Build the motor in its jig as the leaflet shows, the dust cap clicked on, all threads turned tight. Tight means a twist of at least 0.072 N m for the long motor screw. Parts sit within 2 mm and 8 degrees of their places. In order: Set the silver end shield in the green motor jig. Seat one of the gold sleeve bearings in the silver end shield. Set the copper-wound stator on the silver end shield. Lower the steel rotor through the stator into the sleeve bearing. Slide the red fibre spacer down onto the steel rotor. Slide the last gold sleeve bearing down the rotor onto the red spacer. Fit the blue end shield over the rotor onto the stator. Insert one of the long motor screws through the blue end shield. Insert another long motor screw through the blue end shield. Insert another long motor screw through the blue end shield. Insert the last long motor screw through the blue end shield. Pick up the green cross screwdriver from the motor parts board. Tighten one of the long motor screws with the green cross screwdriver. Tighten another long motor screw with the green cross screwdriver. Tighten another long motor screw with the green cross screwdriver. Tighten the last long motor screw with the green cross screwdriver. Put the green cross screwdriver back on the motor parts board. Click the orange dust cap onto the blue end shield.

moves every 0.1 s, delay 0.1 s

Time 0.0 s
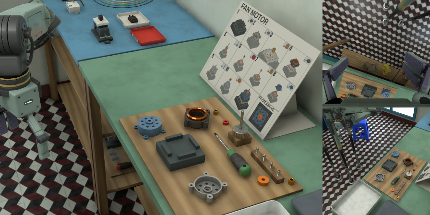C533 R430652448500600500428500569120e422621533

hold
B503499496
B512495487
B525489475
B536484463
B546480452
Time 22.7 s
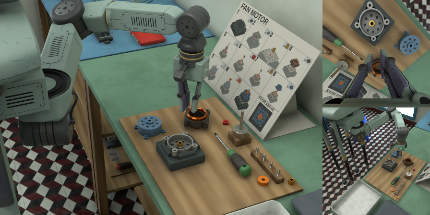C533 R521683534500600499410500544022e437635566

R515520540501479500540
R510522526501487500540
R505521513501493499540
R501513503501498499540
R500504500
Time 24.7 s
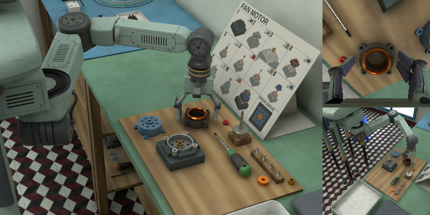C533 R528705552500600500401500515098e439645568

R500500500
hold
hold
hold
hold
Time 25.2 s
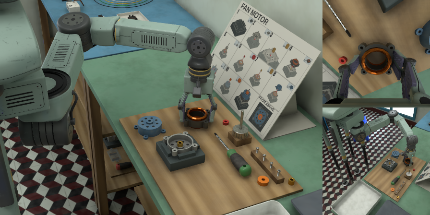C533 R528705552500600500401500515075e439645568

hold
hold
hold
hold
hold
R500489499
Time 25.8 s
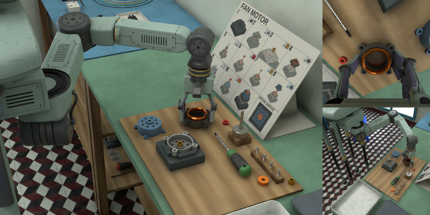C533 R528705552500600500401500515075e439645568

R499478497500499500500
R496467489500495500500
R492463478500491499500
R487471466500487500500
R484482457500484500500
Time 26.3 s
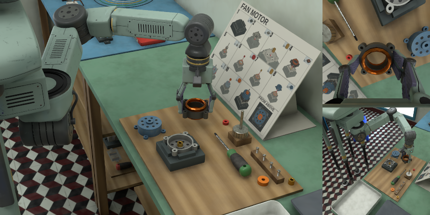C533 R525692545501600500400501505075e438638567

R484488454500482500500e497480494
R484488454500482500500e499478493
R484488456499483501500e504490496
R485490458499484501500e508498499
R488492467499487500500e507499499
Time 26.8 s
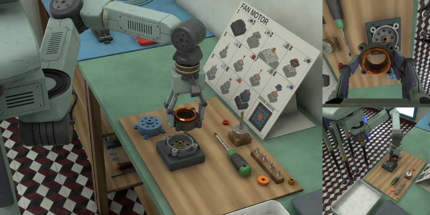C533 R516686521500600500404500473075e437629564

R492493476499490500500e504494498
R496496487
R499498496500499500500
hold
hold
R500506500
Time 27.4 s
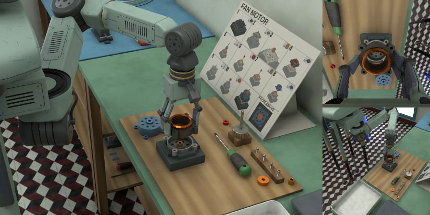C533 R513684512500600500407500462075e439627563

R501514500
R501518500
R500516500
R499513500
R499510500
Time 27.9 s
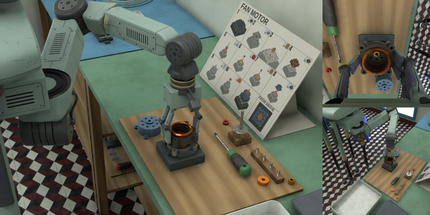C533 R514692512500600500407500462075e440630565

R500505500
hold
hold
R500500500500500500512
hold
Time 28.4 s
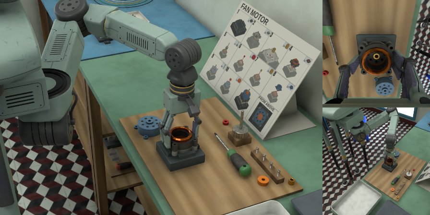C533 R513695512500600500407500462075e440632565

hold
hold
R500494500
R500484500
R501472500
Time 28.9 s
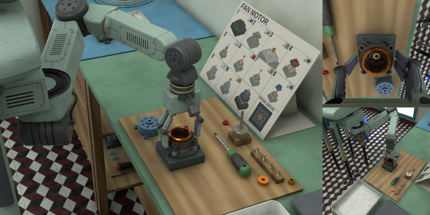C533 R513694512500600500407500462087e440631565

R503462502
R513462506
R528472512
R539487517500500500460
R544497520500499500460
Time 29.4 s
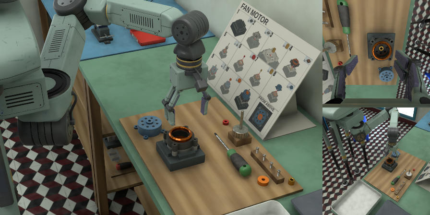C533 R519677515500600500407500462087e443625562

R545503521500499500460
R546505520500500499460
R546505520501500499460
R544504520501500499461
R537504517
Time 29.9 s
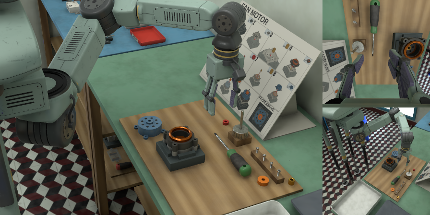C533 R544677526500600499408499462056e461627559

R528503513
R518502509
R508502504
hold
hold
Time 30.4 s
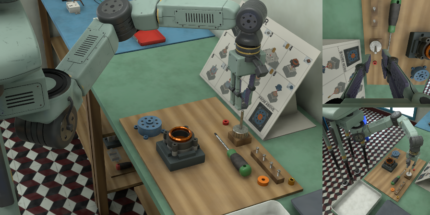C533 R556678532500600500408500462026e470630556

R500500500500499500500
hold
hold
R500508500
R501516500
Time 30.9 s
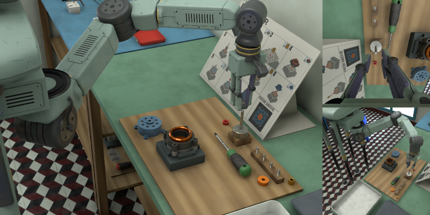C533 R556678532500600500408500461026e470630556

R501522501
R500522500
R500520500
R500515500
R500508500
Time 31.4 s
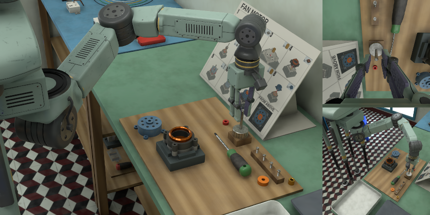C533 R557689532500600500408500461026e470634558

hold
hold
R500500500500500500474
hold
hold
hold
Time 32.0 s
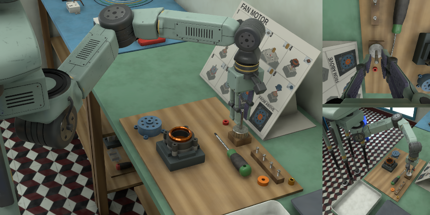C533 R557691532500600500408500461021e470635558

hold
hold
hold
hold
hold
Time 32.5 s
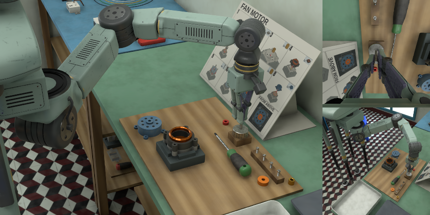C533 R557691532500600500408500461007e470635558

hold
hold
hold
R500488500
R500475500
R499460499
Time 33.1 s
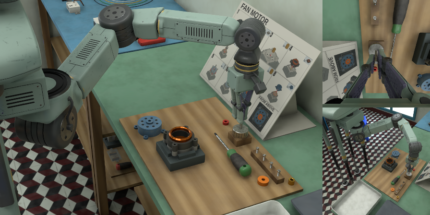C533 R557689532500600500408500461007e470635558

R496452498
R484457494
R471467489
R460481484
R453493481500501501500
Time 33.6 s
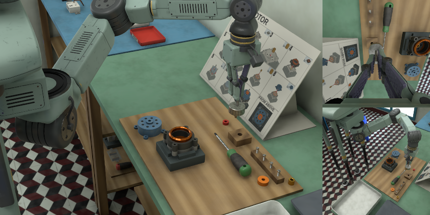C533 R550668529501600500408500461007e465624556

R451498480
R451499480e463494506
R451499480e463494504
R455499481
R464499485
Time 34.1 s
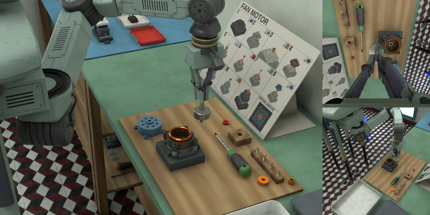C533 R524666519501600500408501462007e445621560

R474500490
R486500494
hold
hold
hold
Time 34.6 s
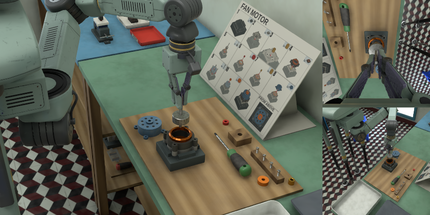C533 R513666514500600500408500462007e437620560

R500506500500500499500
R500513500
R500517500
R500517500
R499515500
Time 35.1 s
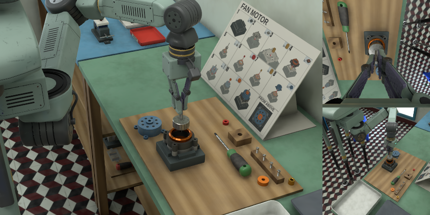C533 R513671514500600500408500462007e437623561

R499512500
R500510500
R500510500
R500510500
R500509500
